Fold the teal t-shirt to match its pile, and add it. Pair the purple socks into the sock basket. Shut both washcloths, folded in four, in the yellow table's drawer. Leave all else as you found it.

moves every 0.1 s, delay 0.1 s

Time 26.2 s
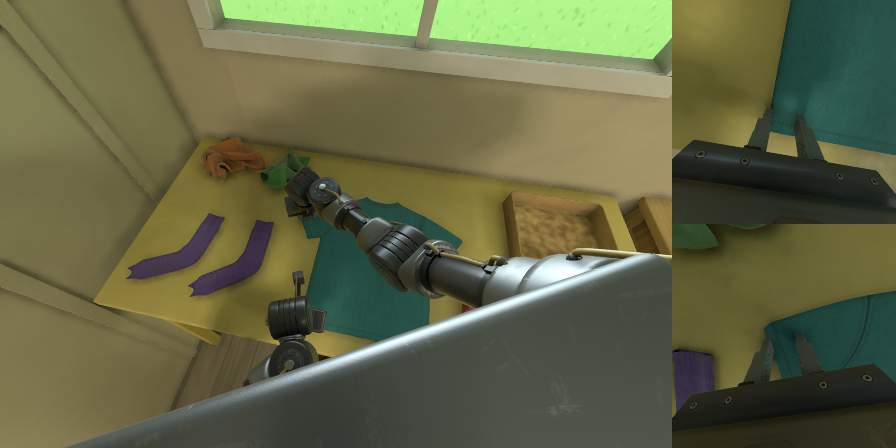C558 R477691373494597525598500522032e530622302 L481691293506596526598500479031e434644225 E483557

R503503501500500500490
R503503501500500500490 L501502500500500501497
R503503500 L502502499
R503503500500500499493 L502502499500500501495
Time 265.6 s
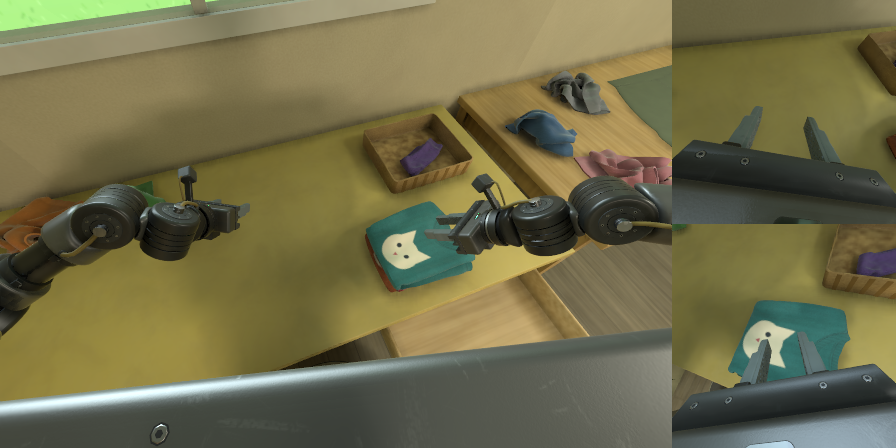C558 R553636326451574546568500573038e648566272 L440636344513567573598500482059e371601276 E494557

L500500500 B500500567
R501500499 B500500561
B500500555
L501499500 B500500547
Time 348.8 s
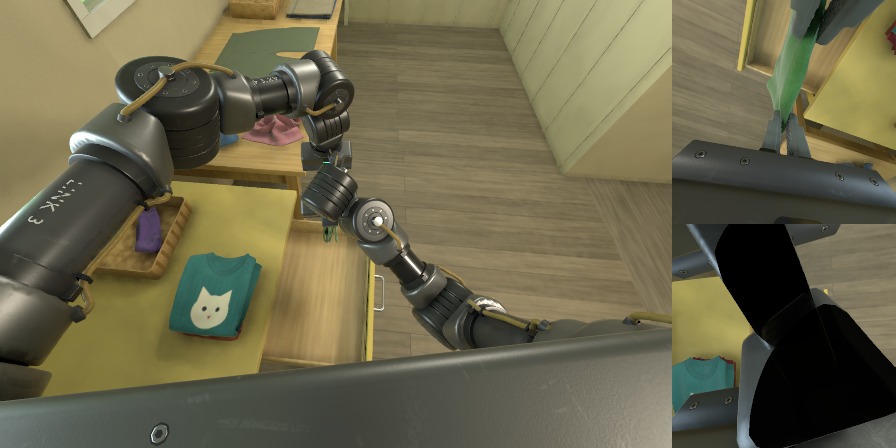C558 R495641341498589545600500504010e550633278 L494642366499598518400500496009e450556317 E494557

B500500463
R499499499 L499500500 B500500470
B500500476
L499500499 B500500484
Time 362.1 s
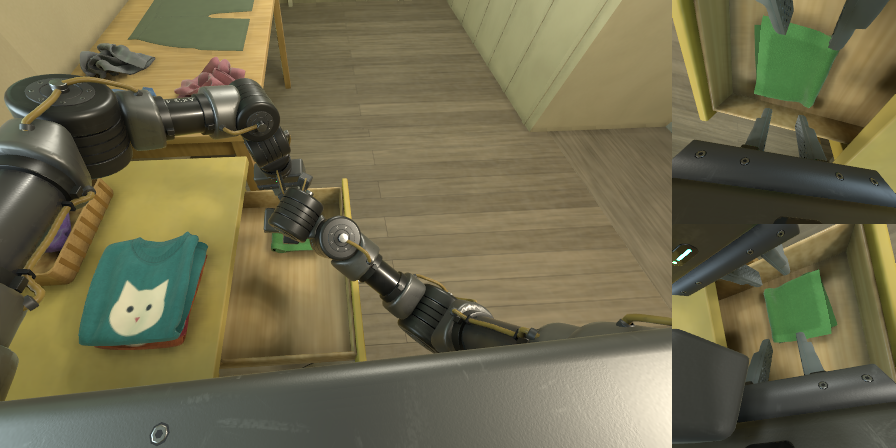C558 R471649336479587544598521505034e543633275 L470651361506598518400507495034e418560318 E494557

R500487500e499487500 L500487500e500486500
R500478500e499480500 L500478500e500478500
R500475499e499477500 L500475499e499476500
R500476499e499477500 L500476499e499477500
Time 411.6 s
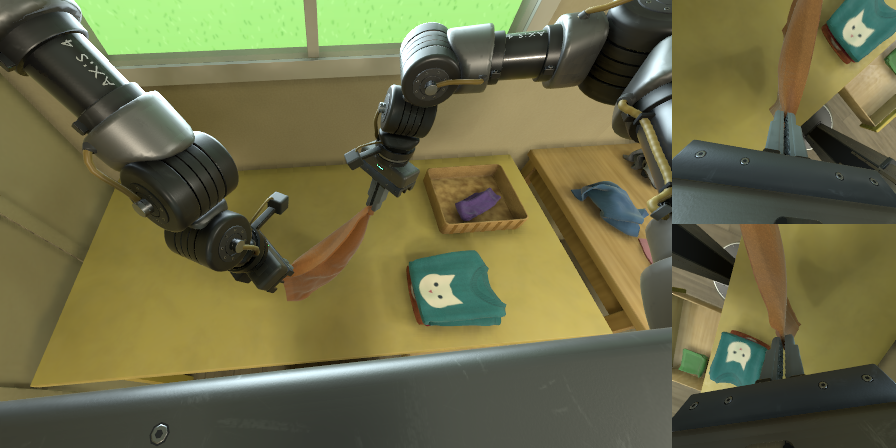C558 R520627334484598486437500577005e587541327 L476626299527594522563500423004e430510311 E494557

hold
hold
hold
hold
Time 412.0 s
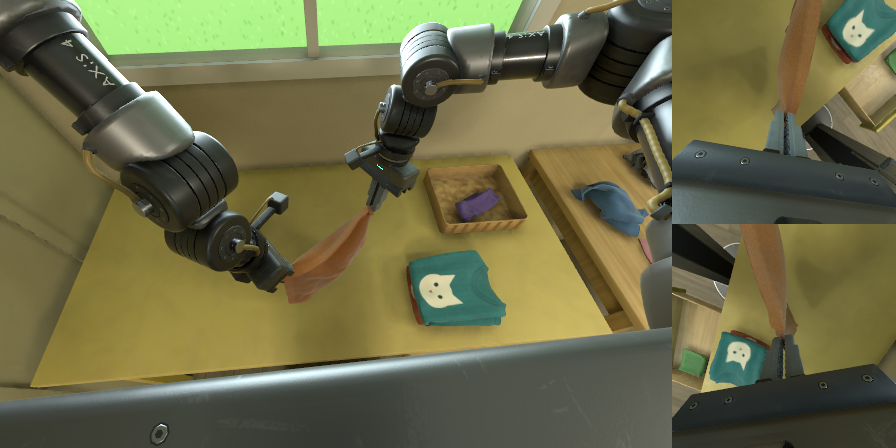C558 R520627334484598486437500577005e587541327 L476626299527594522563500423004e430510311 E494557

hold
hold
hold
hold
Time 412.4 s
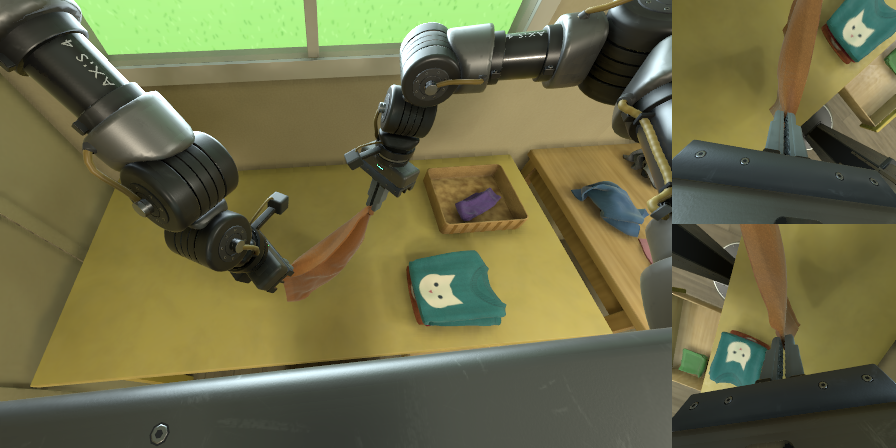C558 R520627334484598486437500577005e587541327 L476626299527594522563500423004e430510311 E494557

hold
hold
hold
hold
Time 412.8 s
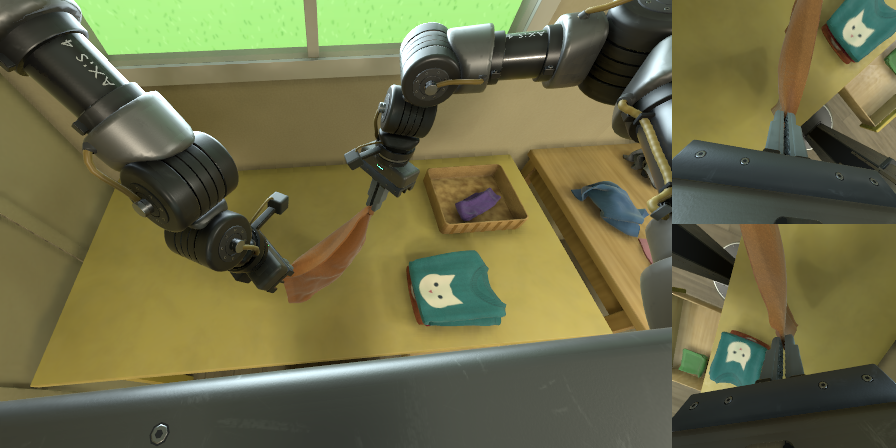C558 R520627334484598486437500577005e587541327 L476626299527594522563500423004e430510311 E494557

hold
hold
hold
hold
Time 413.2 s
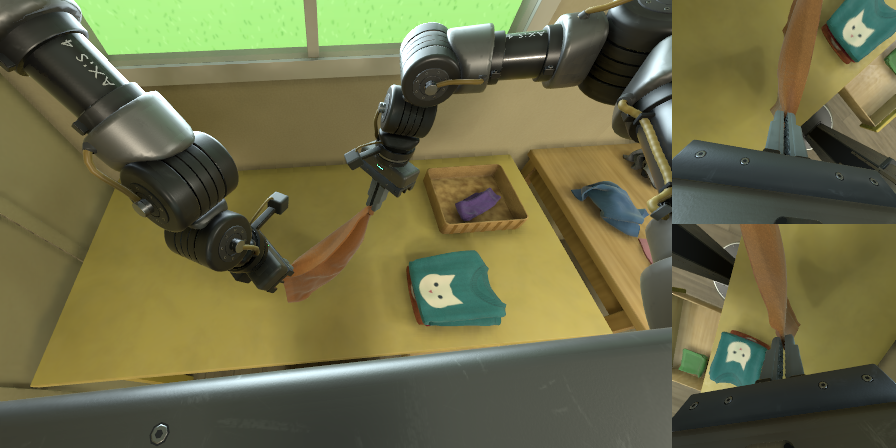C558 R520627334484598486437500577005e587541327 L476626299527594522563500423004e430510311 E494557

hold
hold
hold
hold
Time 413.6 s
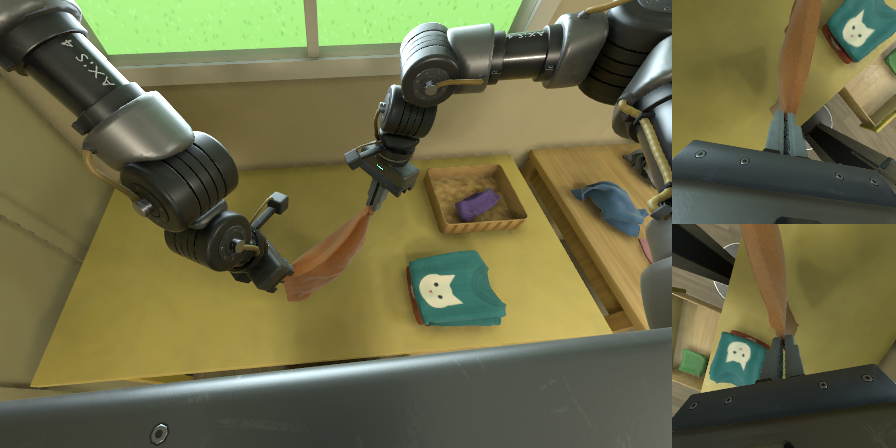C558 R520627334484598486437500577005e587541327 L476626299527594522563500423004e430510311 E494557

hold
hold
hold
hold
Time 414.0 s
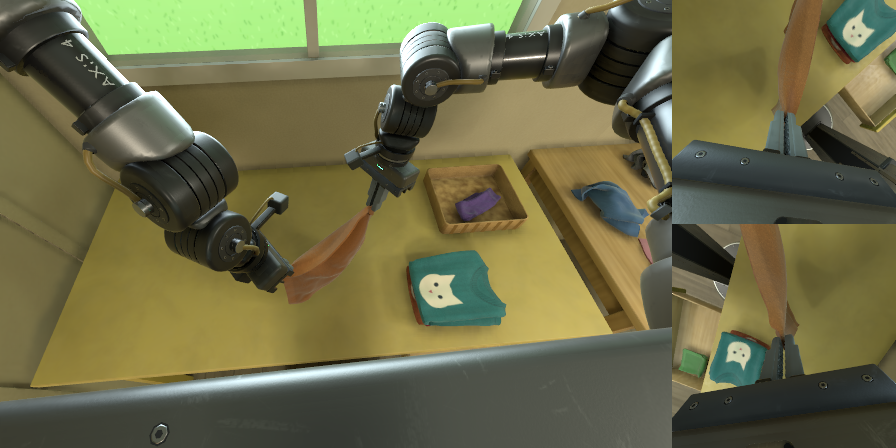C558 R520627334484598486437500577005e587541327 L476626299527594522563500423004e430510311 E494557

hold
hold
hold
hold
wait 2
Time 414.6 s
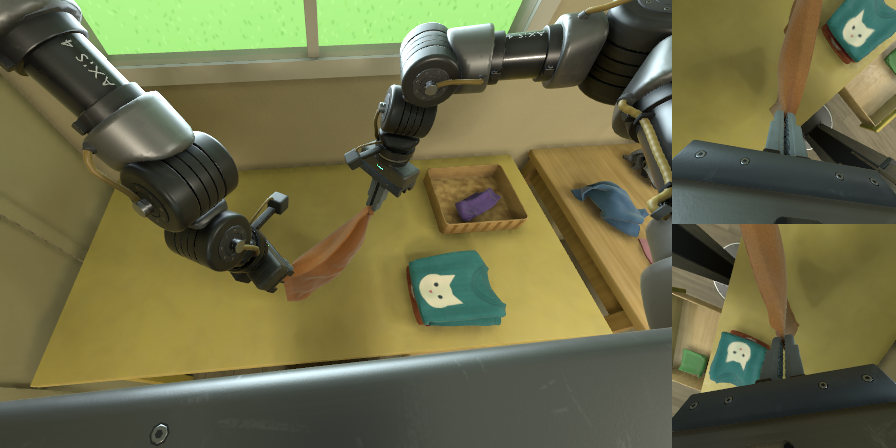C558 R520627334484598486437500577005e587541327 L476626299527594522563500423004e430510311 E494557

hold
hold
hold
R503503498 L501503496
R506507496 L502507492e503513506
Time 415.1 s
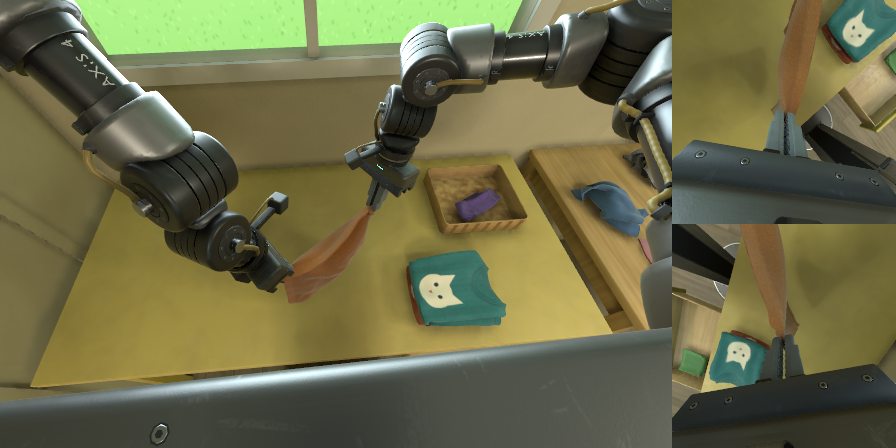C558 R520627334484598486437500577005e587541327 L476626299527594522563500423004e430510311 E494557

R507514497499500499500 L502515493499500499500e494527511
R504520500 L501521497498500499500e481538513
R497524504498500498500 L497524503498500498500e465544512
R492524508498500498500 L492523508498500498500e456546507
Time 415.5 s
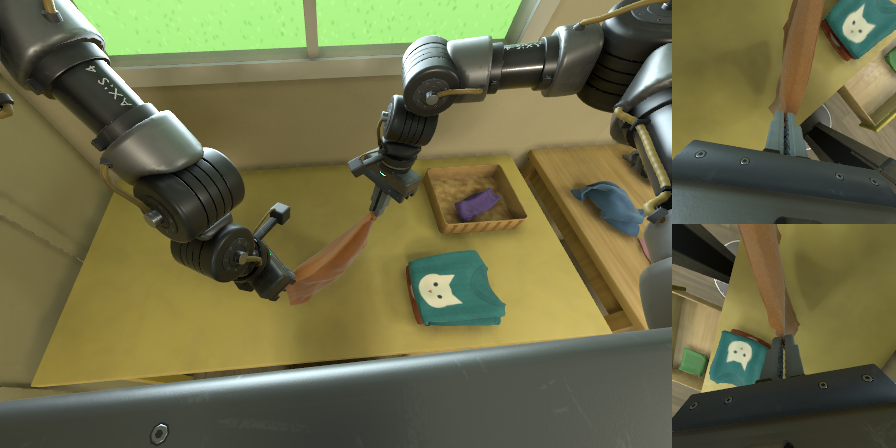C558 R521632334485598486437501577005e587544327 L476632297527594521563499423004e427519315 E494557

R489520512498501498500 L488520511498500498500e454541501
R488518513 L487519513e457538497
R487514515501500500500 L487515515501500500500e461532494
R486512517 L486512517e465528493
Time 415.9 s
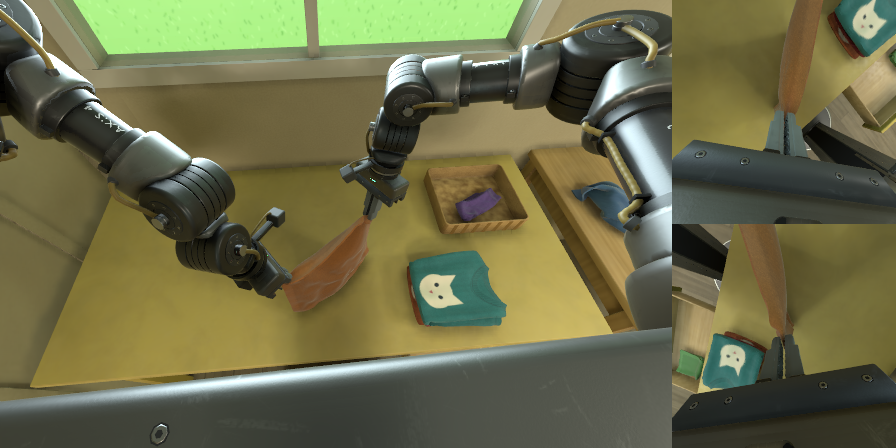C558 R519640337487598483437505578005e581550328 L473640301529594518563495423004e411536315 E494557

R485510519502500501500 L485510518502500501500e468523491
R484510519 L484509519e471517490
R484510519501500502500 L483509519501500501500e477511491
R484509518501500502500 L484509519501500501500
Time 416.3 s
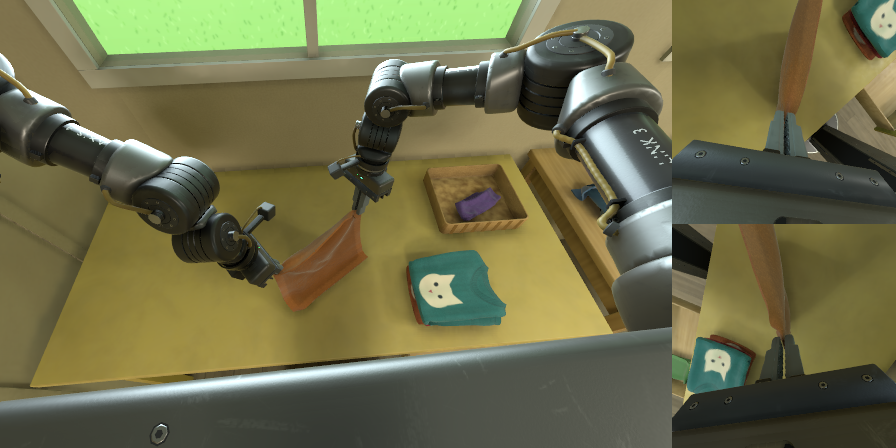C558 R512645345486598485437503578005e572552330 L467645308528594520564497423004e397545312 E494557

R485510518502500501500 L485510518501500501500
R485510518502500501500 L485510518502500501500
R485512518502500502500 L485512518502501502500e484513493
R484512518503500502500 L485512518503500502500e485518491
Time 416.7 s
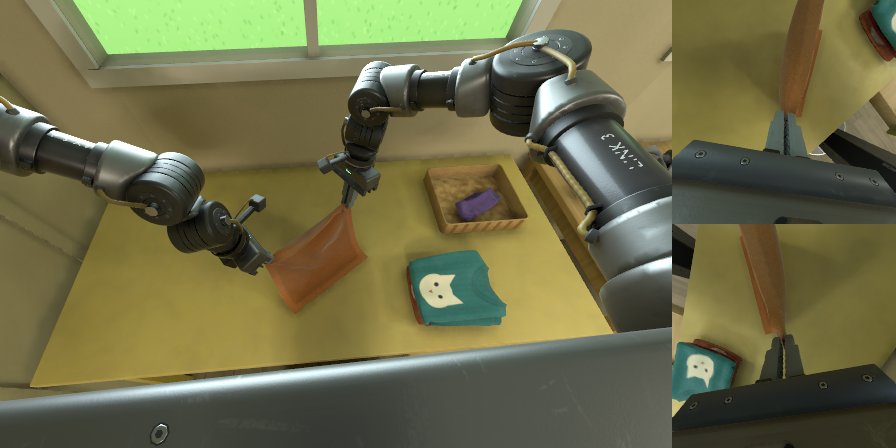C558 R506649353484598486437501577005e563555330 L460649316527594522564500423004e389549309 E494557

R485513518503500502500 L485513518503500502500
R485513517503500502500 L485513517503500502500
R486513518503501502500 L486513517503500502500
R486513518503501502500 L486514517503500502500
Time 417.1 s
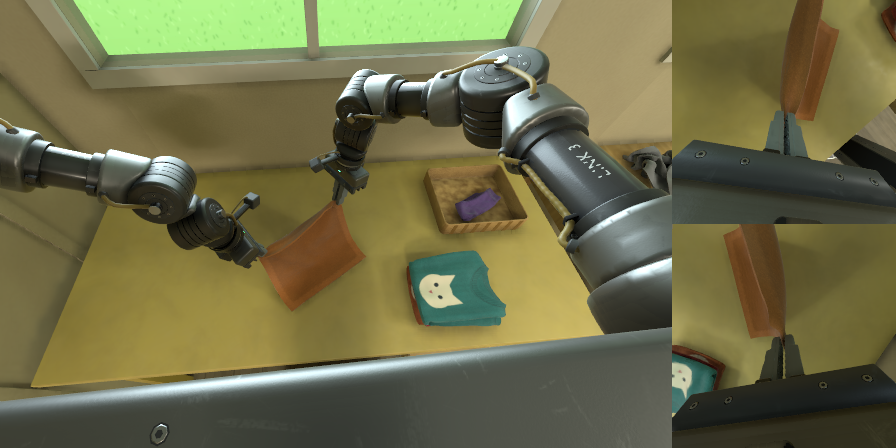C558 R500655360482598489437497577005e555560329 L455655323525594525563504423004e385555306 E494557

R486515517503500502500 L485515517503500503500
R485515517503500503500 L486515517503500503500
R486517516504500503500 L486515516503500503500
R487517516504500503500 L486516515503500502500
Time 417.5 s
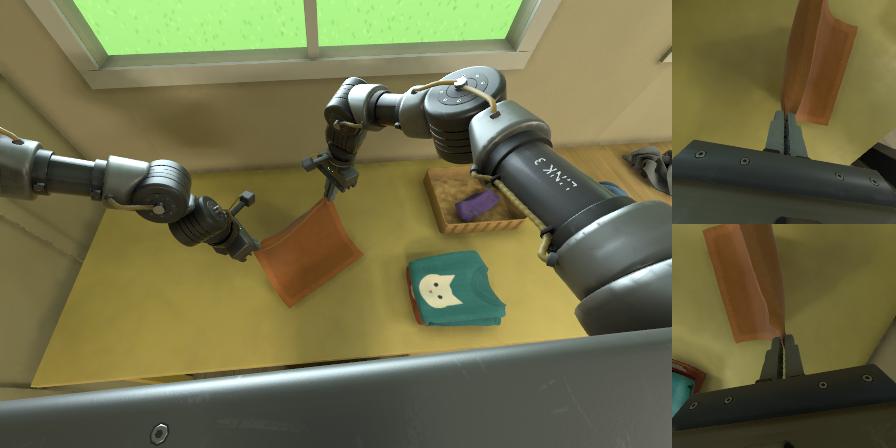C558 R494661367479597493437492577005e544566327 L449660330521593529563509423004e383559304 E494557

R488518515504500502500 L487517516503500502500
R488518516504500502500 L487518515504500503500
R487519515504501503500e466529479 L488518514504500503500e498519495
R487518515504501503500e475531479 L488518513504500503500e498519495
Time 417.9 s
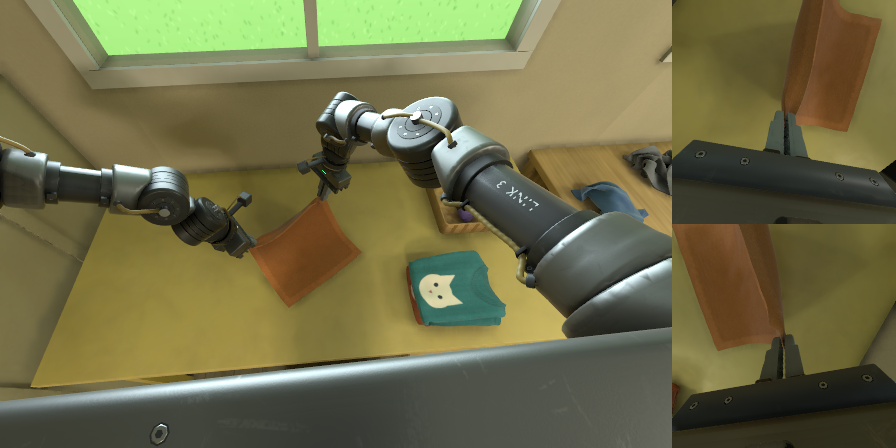C558 R489668373475597497437486577005e532574322 L443667337518593532563514423004e382564303 E494557

R490514512504500503500e491521489 L490515511503500503500e500515496
R493510507e503508498 L494510508503500502500e502508499
R498507504 L498506504e502505499
Re504500501 L500502501501500501500
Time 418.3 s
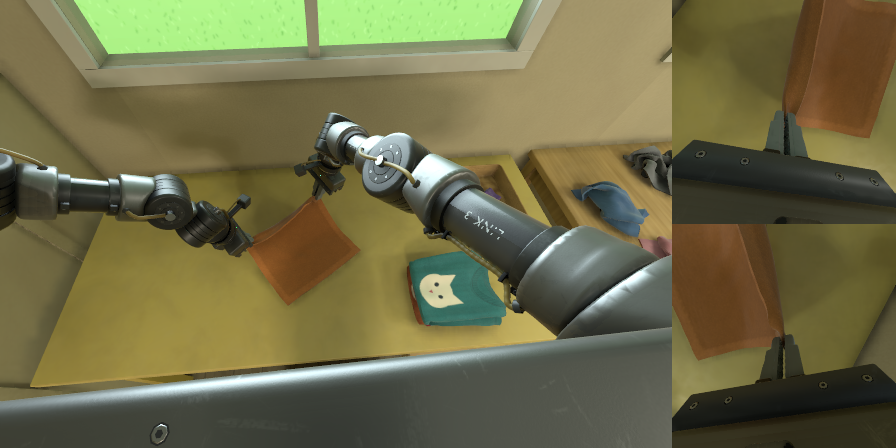C558 R485673378472596502438480576005e526582317 L440673341515592536562520424004e382570302 E494557

hold
R500498501501500501500
hold
hold
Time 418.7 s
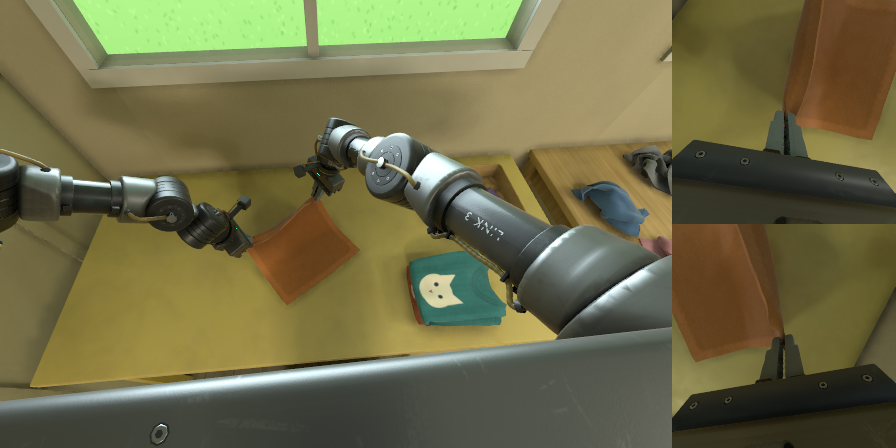C558 R485674378471596502438480576005e527582317 L439674342515592537562521424004e382570302 E494557

hold
hold
hold
hold
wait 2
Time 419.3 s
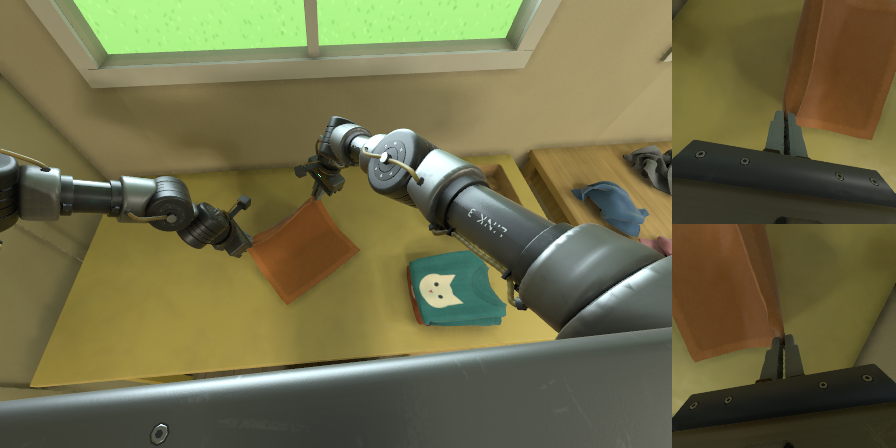C558 R485674378471596503438479576005e528581318 L439674342515592537562521424004e382570302 E494557

hold
R504502497e505497503 L503500497
R508502494e515489510 L507500493501500501500
R512500489501500501500e530483517 L511500489
R514499486502500501500e540484519 L514499485502500502500
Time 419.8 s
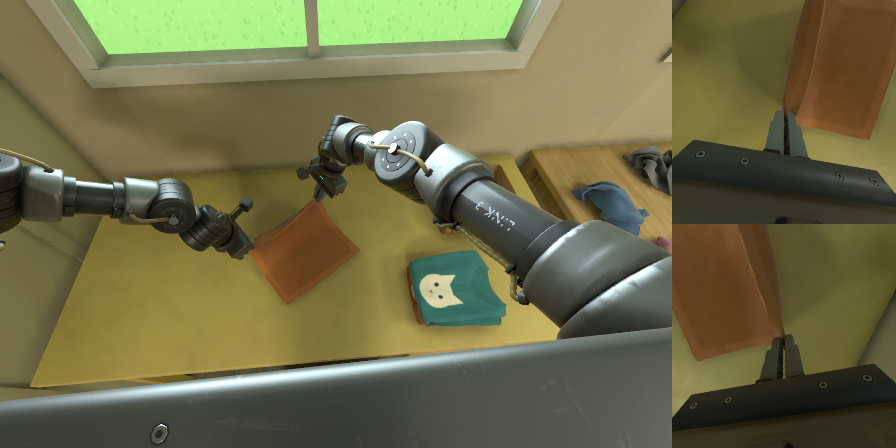C558 R487675377471596503438479576005e530580319 L441674340514592538562521424004e383570302 E494557

R515498484502500501500 L516499484
R515499483501500501500 L516501482502500502500
R514500484501500502500 L515503483
R513505483 L513505483501500501500
